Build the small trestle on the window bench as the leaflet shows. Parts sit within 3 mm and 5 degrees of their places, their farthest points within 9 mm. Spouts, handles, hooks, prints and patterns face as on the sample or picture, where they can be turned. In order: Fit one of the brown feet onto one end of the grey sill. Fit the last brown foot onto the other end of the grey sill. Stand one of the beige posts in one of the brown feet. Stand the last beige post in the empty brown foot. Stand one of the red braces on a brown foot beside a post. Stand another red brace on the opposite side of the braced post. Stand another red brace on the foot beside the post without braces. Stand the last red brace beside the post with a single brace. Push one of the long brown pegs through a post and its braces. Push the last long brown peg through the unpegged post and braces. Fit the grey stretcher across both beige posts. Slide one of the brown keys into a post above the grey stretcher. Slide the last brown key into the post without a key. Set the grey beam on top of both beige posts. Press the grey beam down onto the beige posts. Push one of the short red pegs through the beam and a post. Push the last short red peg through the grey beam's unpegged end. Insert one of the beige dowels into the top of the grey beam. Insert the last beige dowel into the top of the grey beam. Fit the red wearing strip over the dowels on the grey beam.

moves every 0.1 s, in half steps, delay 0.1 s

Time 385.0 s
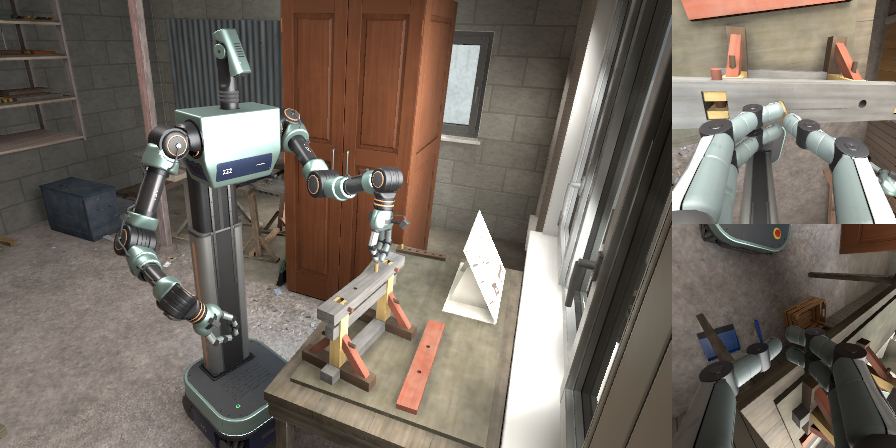C523 R427706513542579545544439566003t500489646i512510647m488509647e351648548 L536651538490597479444477420000t500507643i512492645m488492645e495620610

L505496513472500521500t500498500i500501500m500501500
L507496510474502520500t500505503i500498502m500497502
L507496510475502517500t500503501
L504498509479500513500m500498501
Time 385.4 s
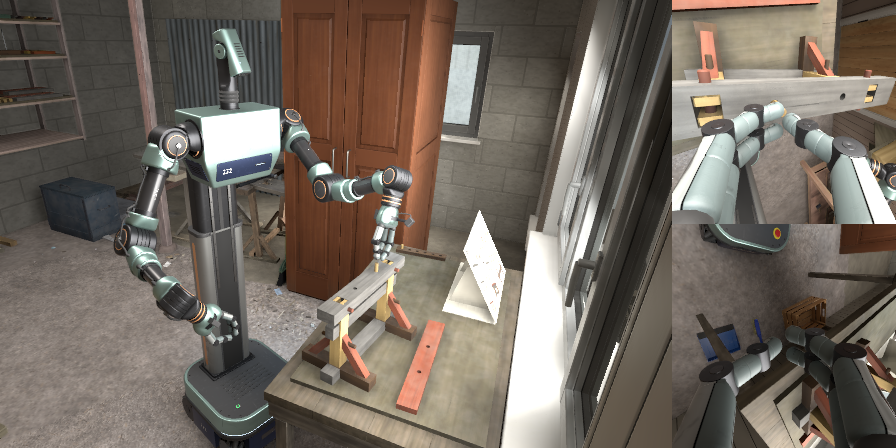C523 R426706513542579545544439566003t500489646i512510647m488509647e351648548 L537650539476589460449454428000t500509645i512491646m488491646e500626618

L501496508487500510500
L498498505493500505500
hold
L499498503
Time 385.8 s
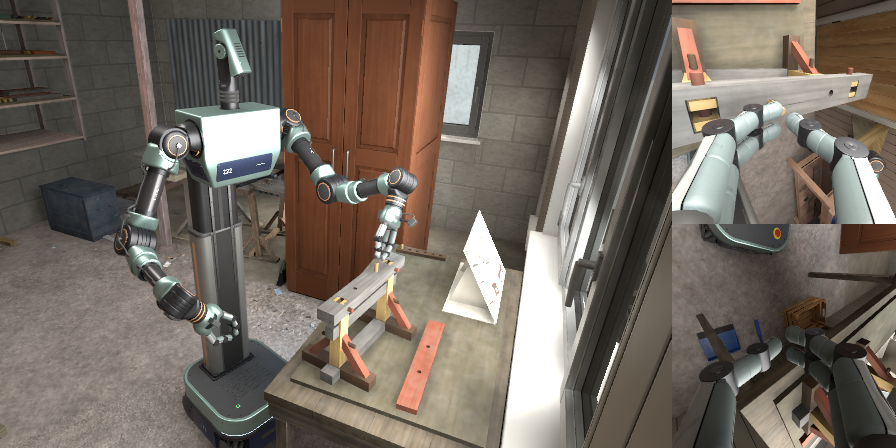C523 R427706513542579545544439566003t500489646i512510647m488509647e351648548 L537650540471583453452445432003t500511645i512491647m488490647e501628621

hold
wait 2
L499508503
L499518503
L499520503
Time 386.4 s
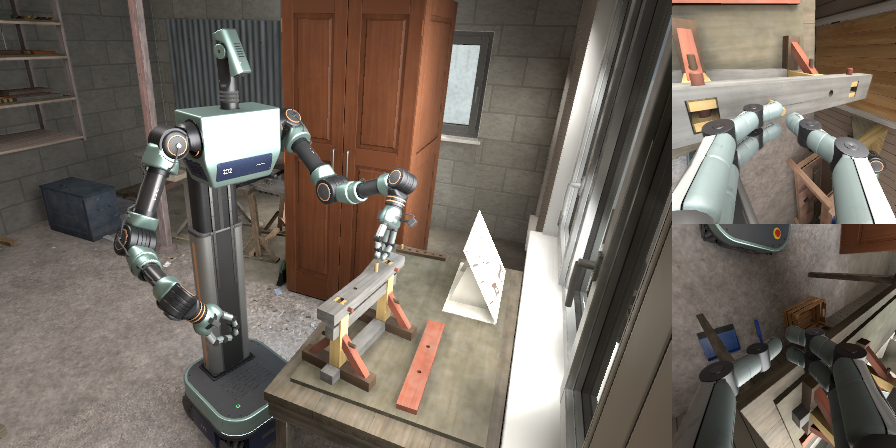C523 R427706513542579545544439566003t500489646i512510647m488509647e351648548 L537651540471584453451445432003t500511645i512491647m488490647e501628621

L499516503
L500514504
L500512504
L502512504
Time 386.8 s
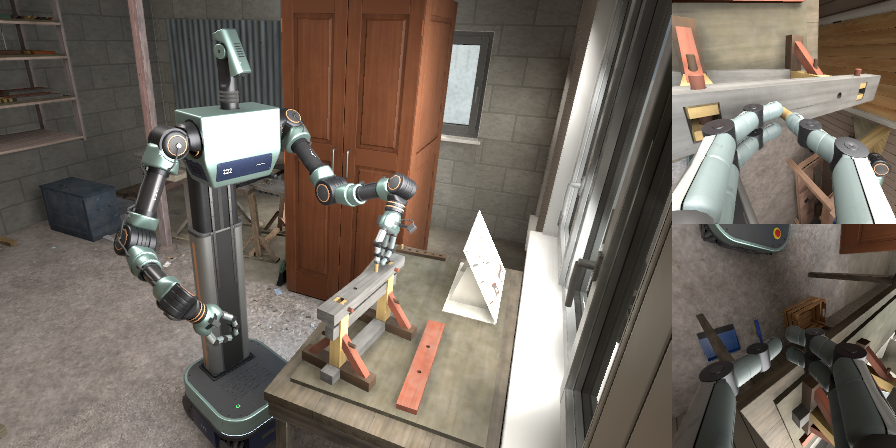C523 R426706513542579545544439566003t500489646i512510647m488509647e351648548 L537655540471583453451445432004t500511646i512491647m488490647e500629622

L502516504
L502520504
L500522504
L500522504
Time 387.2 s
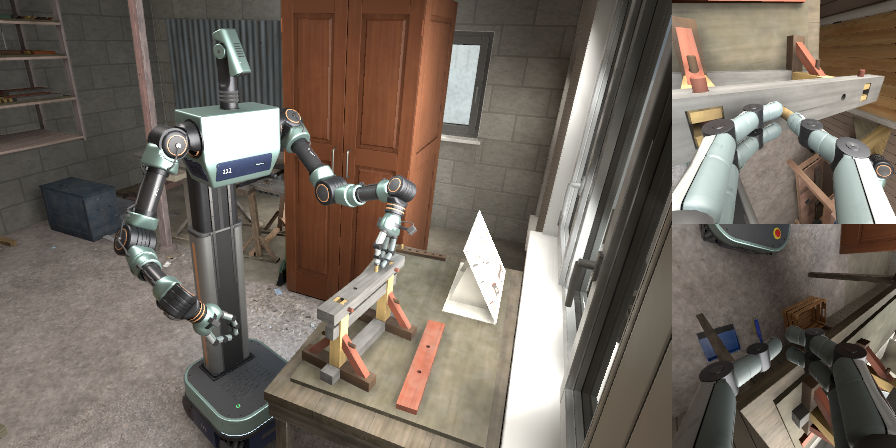C523 R426706513542579545544439566003t500489646i512510647m488509647e351648548 L538657540471583453451445432005t500512646i512491647m488490647e500630622

L500522504t500498500
L500520504
Lt500496499
Lt500495499
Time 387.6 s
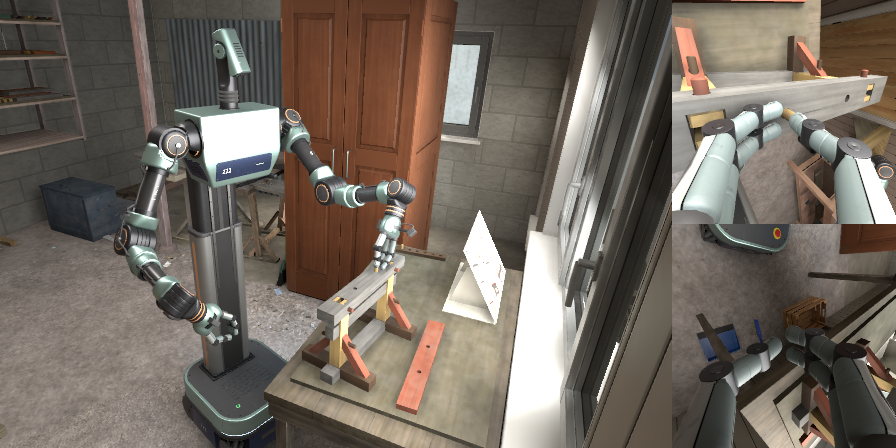C523 R426706514542579545544439566003t500489646i512510647m488509647e352648548 L538658540472583452451444433007t500514646i512491647m488490647e500630623

Lt500494499
L499516503
L500506504502500499500t500493499
L501494506500500500500
L501480506t500493498
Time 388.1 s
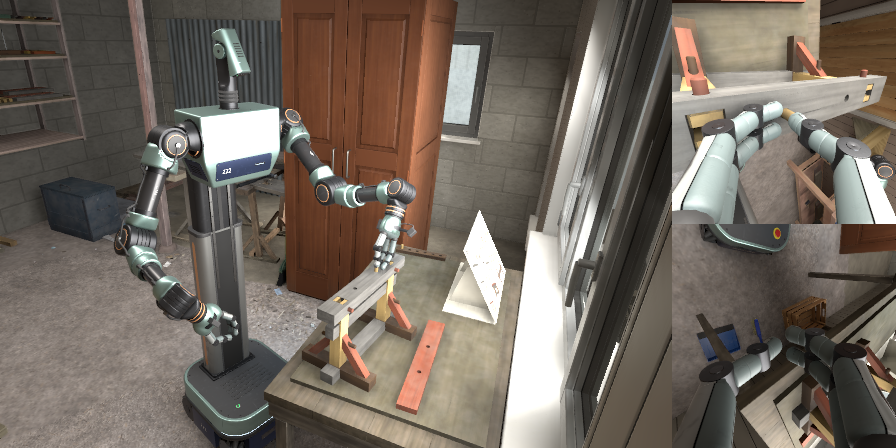C523 R426706513542579545544439566003t500489646i512510647m488509647e352649548 L538658540472583452451444433005t500512646i512491647m488490647e500630623

L500464504
L500456504t500499499
L497462503t500503501
L497478503t500504501
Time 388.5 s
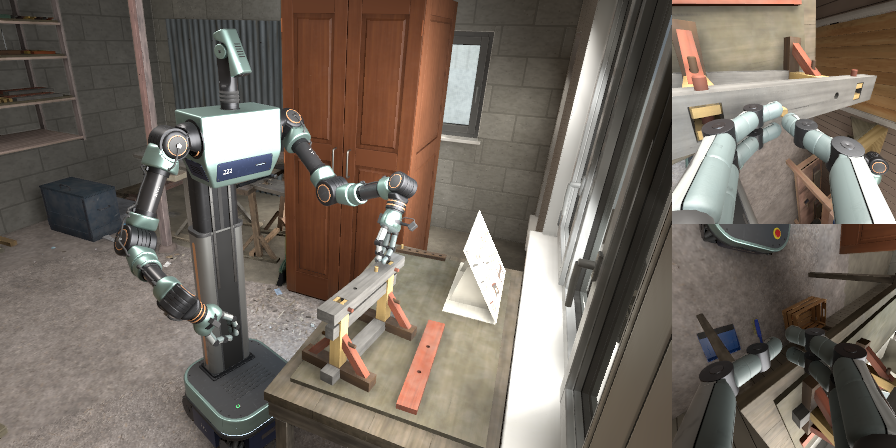C523 R427706513542579545544439566003t500489646i512510647m488509647e351648548 L538651540471583452451444433000t500507644i512491647m488490647e501628622

hold
hold
Lt500501500
B500500501
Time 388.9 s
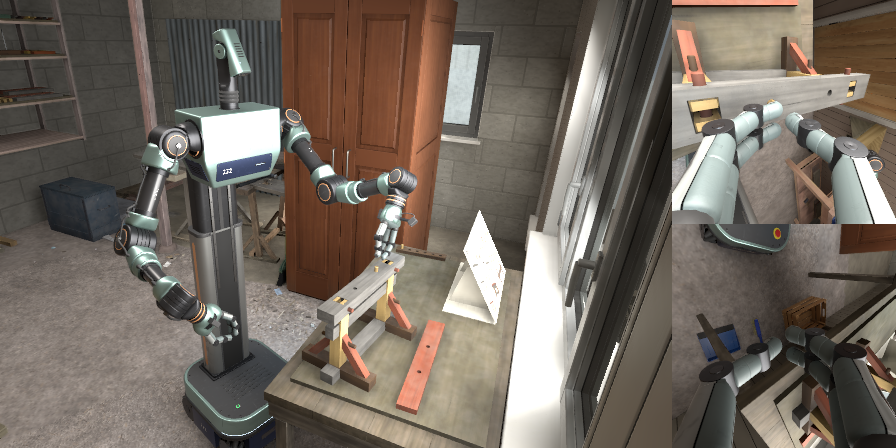C523 R427706513542579545544439566003t500489646i512510647m488509647e351648548 L538650540471583452451444433003t500510645i512491647m488490647e501628622

B501504508
B502511521
B502520536
B503528548
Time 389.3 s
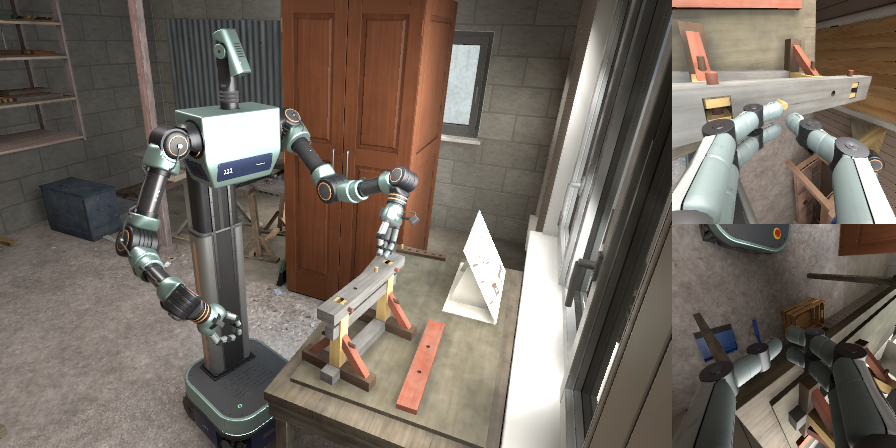C523 R433706515540578547541438567003t500489646i512510647m488509647e360648548 L543649547474583451454445431004t500511645i512491647m488490647e505628630

B504534559
B504537566
B503540572
B503540572
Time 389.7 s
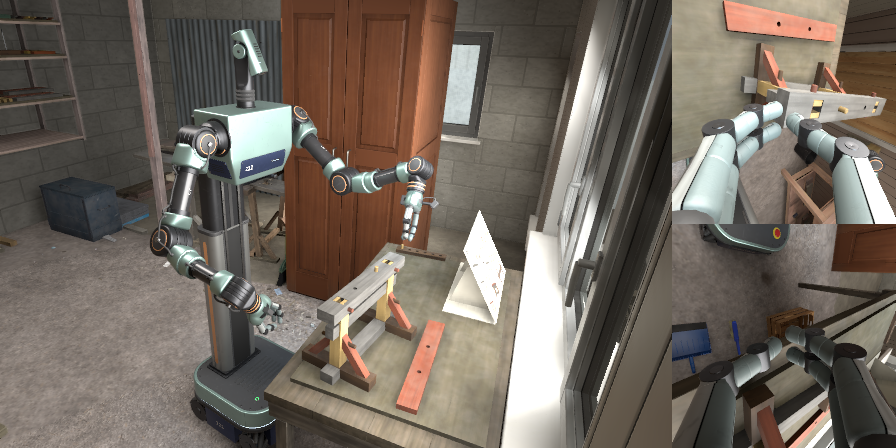C523 R467706534531579553528439574003t500489646i512510647m488509647e390649552 L570650585483583447468444424004t500511645i512491647m488490647e517628661

B503539571
B503535563
B503531556
B503524545
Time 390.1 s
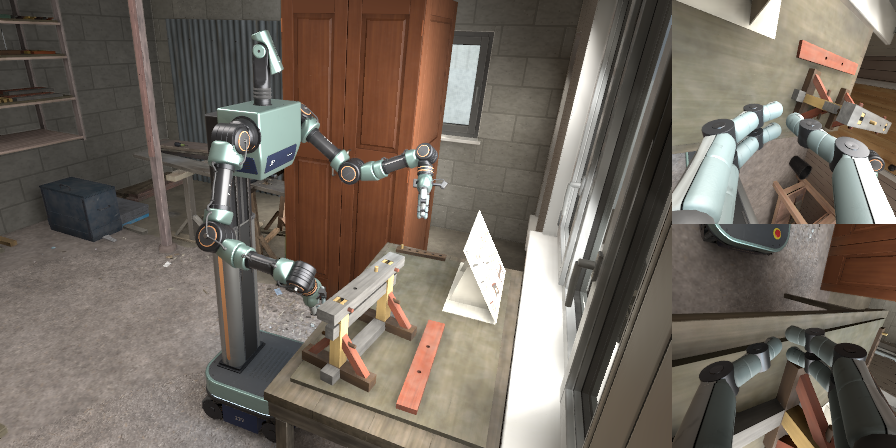C523 R499706561519579558513439578003t500489646i512510647m488509647e418648562 L589650632494583444484444419004t500511645i512491647m488490647e522628694

B502516530
B501509516
hold
hold
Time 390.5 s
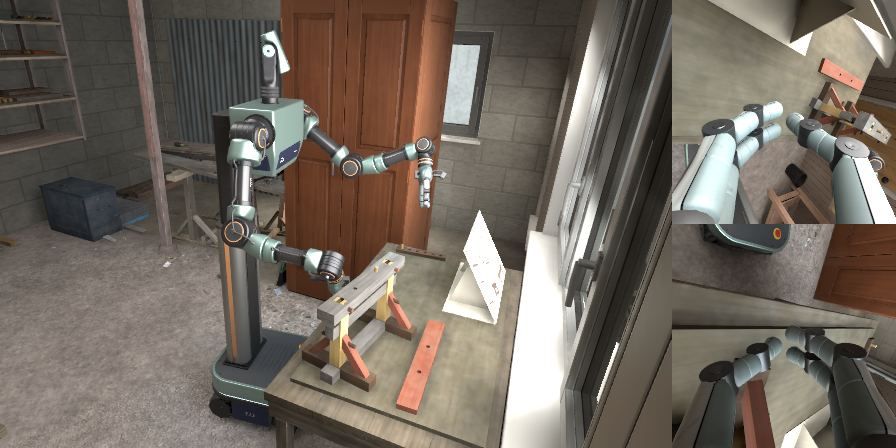C523 R510706573514579560506439579003t500489646i512510647m488509647e427648566 L594650651498583444490444418004t500511645i512491647m488490647e522628703

hold
hold
hold
hold
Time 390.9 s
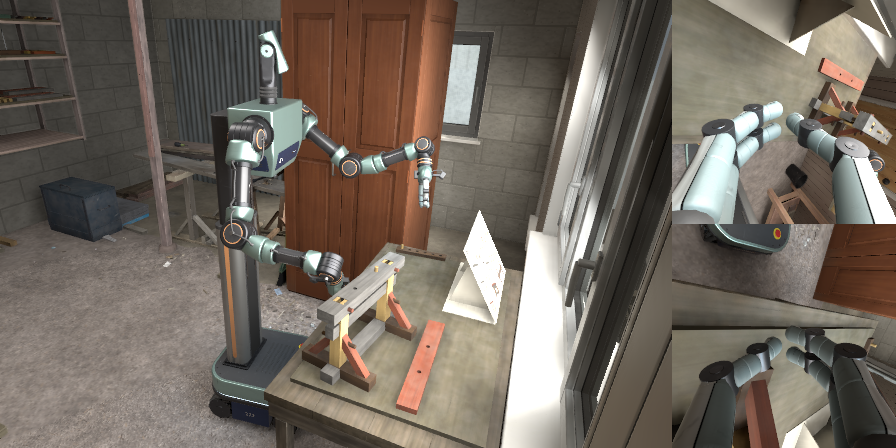C523 R509706571515579560506439579003t500489646i512510647m488509647e427648565 L593650649498583444490444418004t500511645i512491647m488490647e522628703

hold
hold
hold
L498500504t500501500i500499500
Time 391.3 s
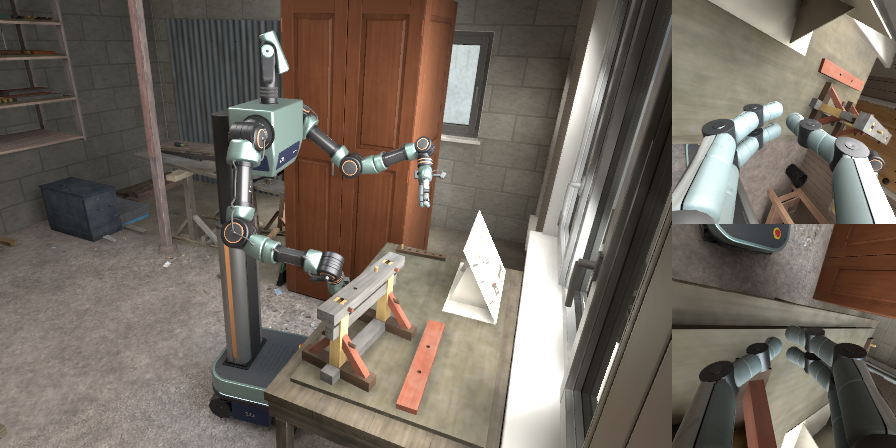C523 R509706572515579560506439579003t500489646i512510647m488509647e427648566 L593650649498583444490444418004t500511645i512491647m488490647e522628703

L494514515506498501500t500509500i500491500m500491500
L491532529512496501500t500512500i500487500m500488500
L485552543518492502500
L484566555522490500500m500494500
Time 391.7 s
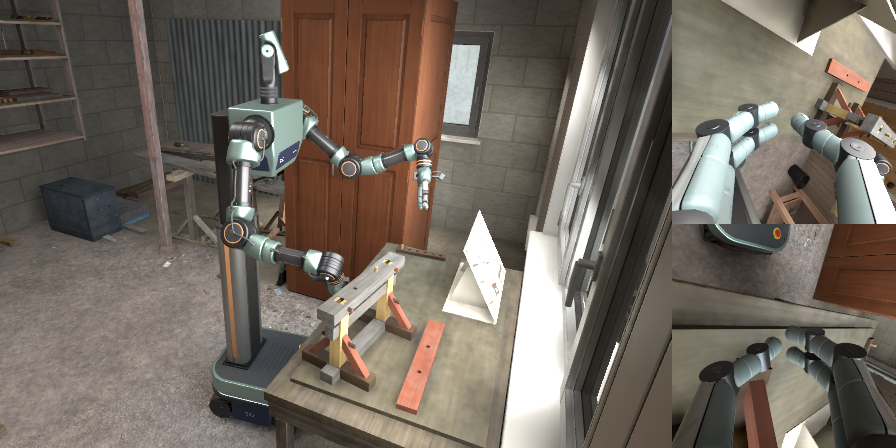C523 R509706572515579560506439579003t500489646i512510647m488509647e427648566 L592655653499586449492449414021t500520645i512482647m488482647e519631704

L481576562526490503500t500502500
L483576563528488503500
L483578563528488503500
L482578560526490501500
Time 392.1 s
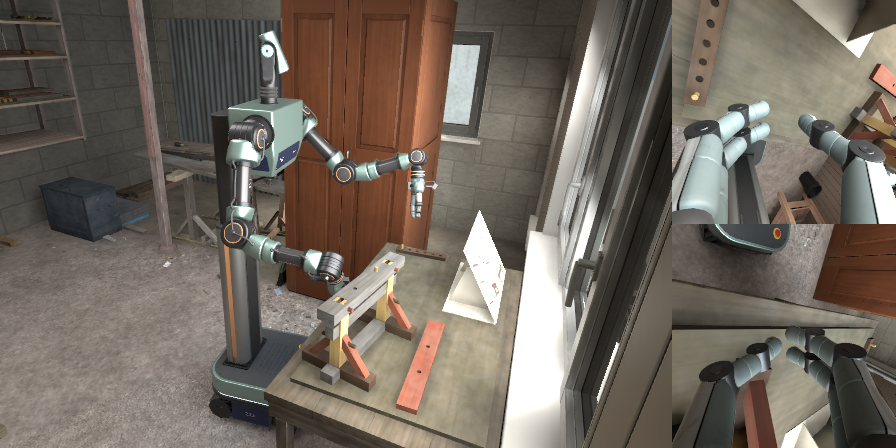C523 R509706572515579560506439579003t500489646i512510647m488509647e427648566 L589672667501594467501467406028t500523645i512478647m488478647e513638707

L481580562528490501500
L481578564528488503500
L482576560526488503500
L484570557524490500500
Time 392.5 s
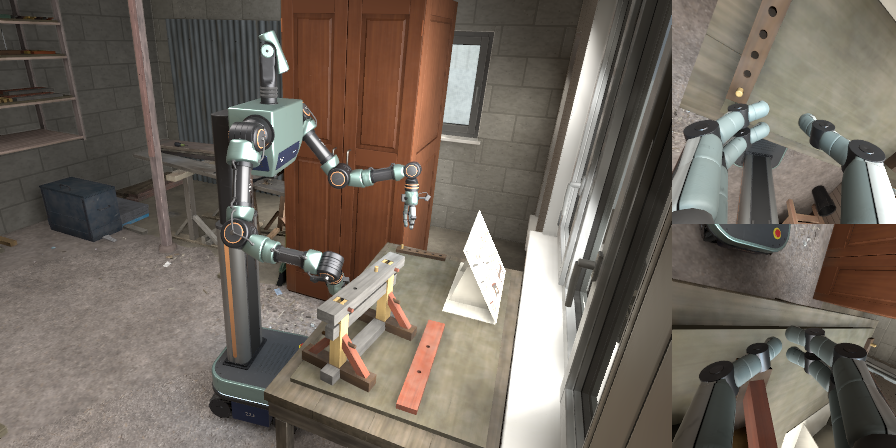C523 R509706572515579560506439579003t500489646i512510647m488509647e427648566 L585689681501599486509486401028t500523645i512478647m488478647e508643710

L487556545520492500500
L491540533516494502500
L494520517
L497504506
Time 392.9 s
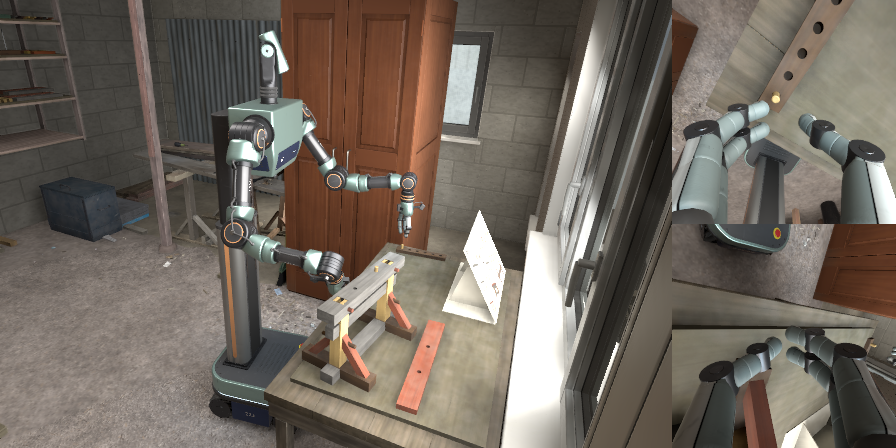C523 R509706572515579560506439579003t500489646i512510647m488509647e427648566 L583701690500600500515500401028t500523645i512478647m488478647e506645710

hold
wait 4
L500498500
hold
L498498500
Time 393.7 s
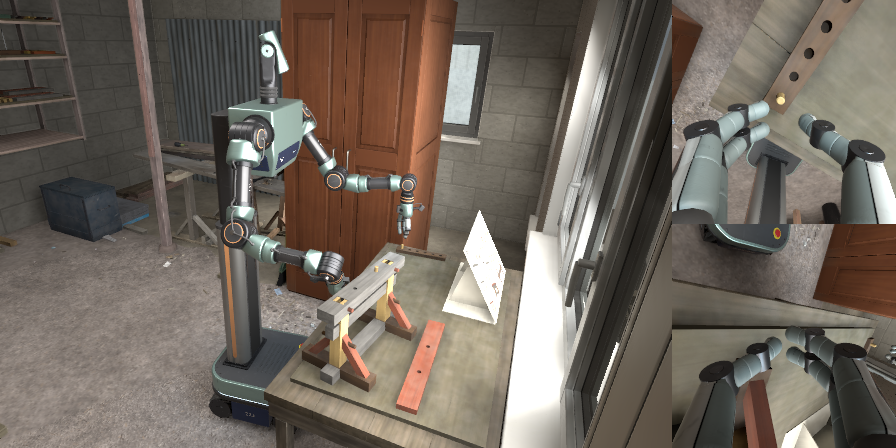C523 R509706572515579560506439579003t500489646i512510647m488509647e427648566 L583701690500600500515500401028t500523645i512478647m488478647e506645710

hold
L498500502
L498514502
L498528504
L498538504
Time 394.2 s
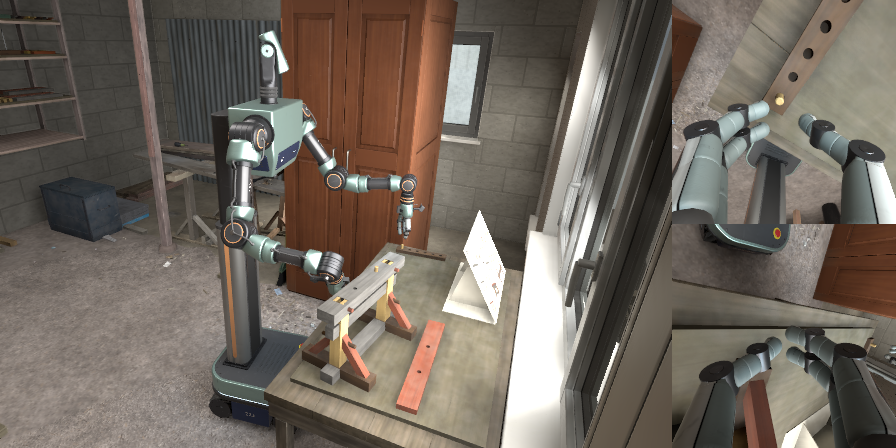C523 R509706572515579560506439579003t500489646i512510647m488509647e427648566 L583703689500600500515500401028t500523645i512478647m488478647e506645710

L500540504
L500534502
L498528502t500496500i500505500m500504500
L498526502t500495500i500506500m500505500
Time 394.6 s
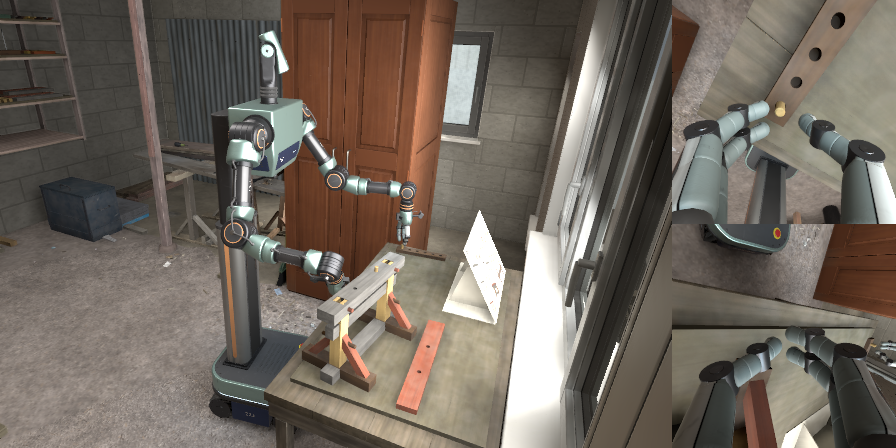C523 R509706572515579560506439579003t500489646i512510647m488509647e427648566 L583710690500600500515500401028t500523645i512478647m488478647e506645710

L496524502t500495500i500506500m500505500
L498512502t500495500i500506500m500505500
Lt500495500i500506500m500505500
Lt500495500i500506500m500505500
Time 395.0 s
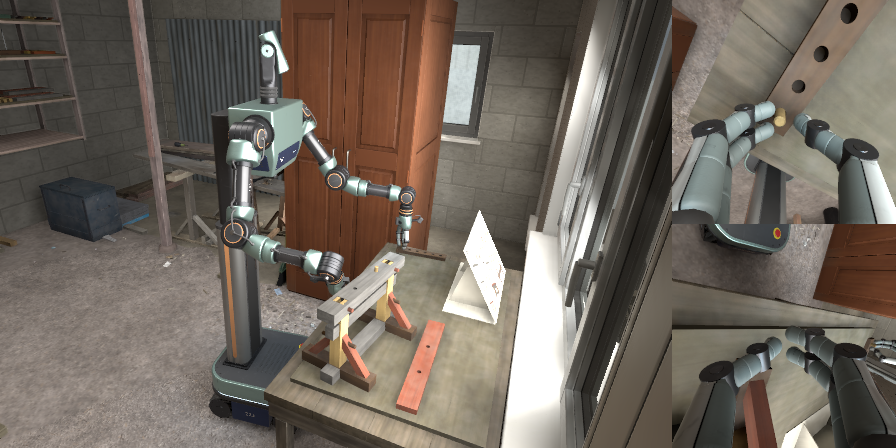C523 R509706572515579560506439579003t500489646i512510647m488509647e427648566 L583715690500600500515500401015t500517645i512485647m488484647e506644710

L498498502t500495500i500506500m500505500
Lt500495500i500506499m500505500
Lt500495500i500506499m500505500
Lt500495500i500505500m500505500
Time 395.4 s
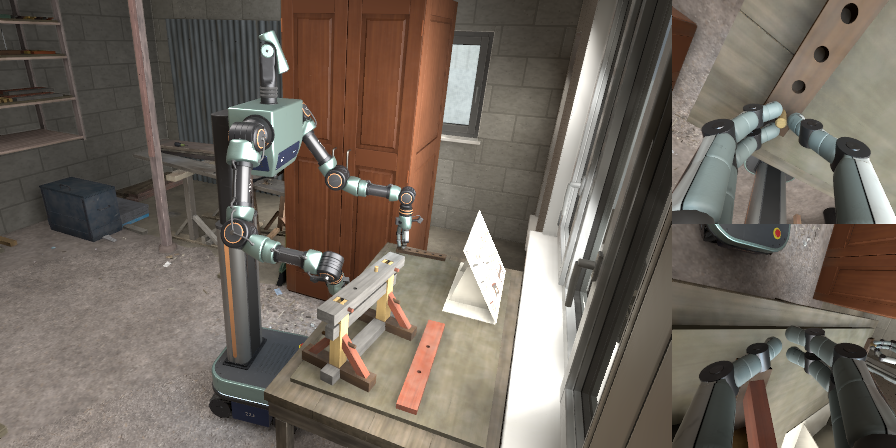C523 R509706572515579560506439579003t500489646i512510647m488509647e427648566 L583715690500600500515500401003t500511646i512492647m488490647e506644710

Lt500501500i500501500m500506500
Lt500498499i500502499m500502499
hold
L498496502t500495498i500503499m500502498
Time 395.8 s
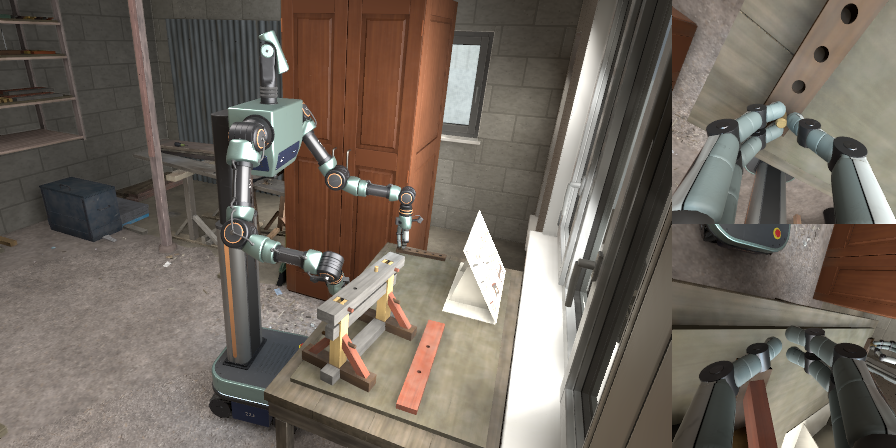C523 R509706572515579560506439579003t500489646i512510647m488509647e427648566 L583715690500600500515500401001t500511646i512494647m488492647e506644710

L498478502
L500458500
L509440495500500498500
L518430486498502496500
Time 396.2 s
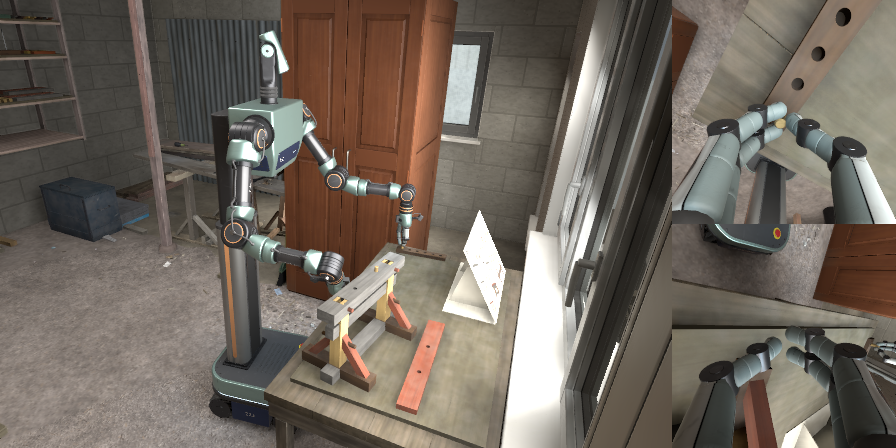C523 R509706572515579560506439579003t500489646i512510647m488509647e427648566 L583709690501600500515500401000t500509646i512495647m488491647e506645710

L529418475497504494500
L538410468495504491500
L542408466495504489500
L542406464497504488500
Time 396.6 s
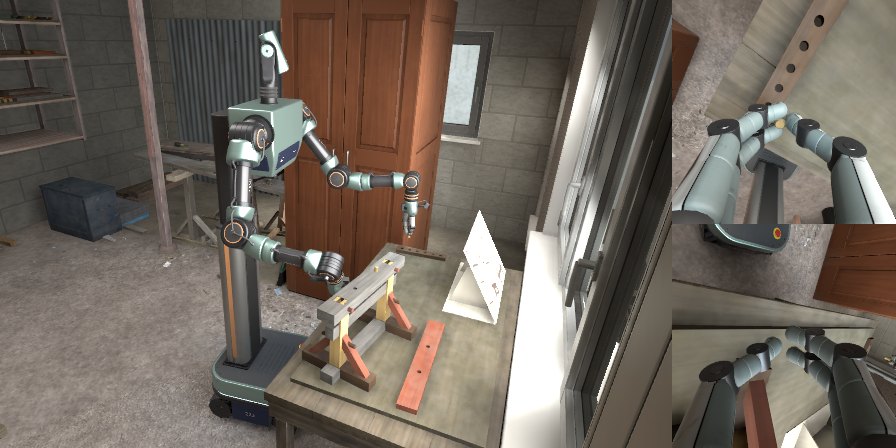C523 R509706572515579560506439579003t500489646i512510647m488509647e427648566 L590692684506600497512497401000t500509646i512495647m488491647e511640706

L542406466497506488500
L542406466495506489500
L542408466495504489500
L540410466497504490500
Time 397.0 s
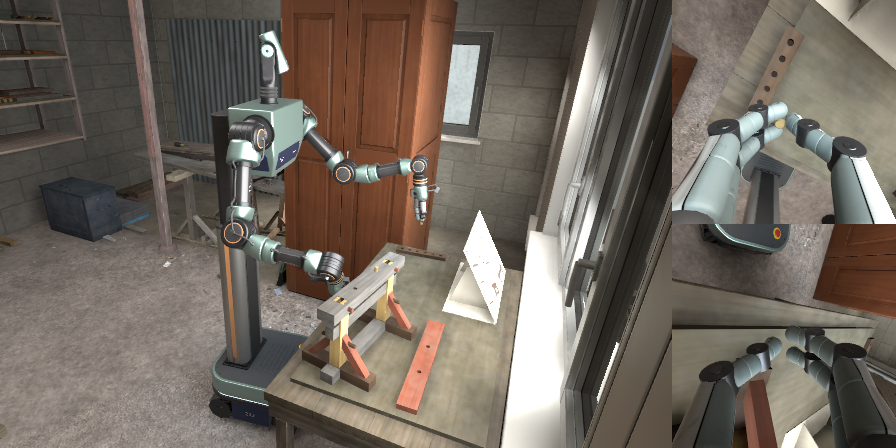C523 R509706572515579560506439579003t500489646i512510647m488509647e427648566 L600672676515599494508493401000t500509645i512495646m488491647e518632701

L540410466497504490500
L538414468495504489500
L531430477495504489500
L520452486
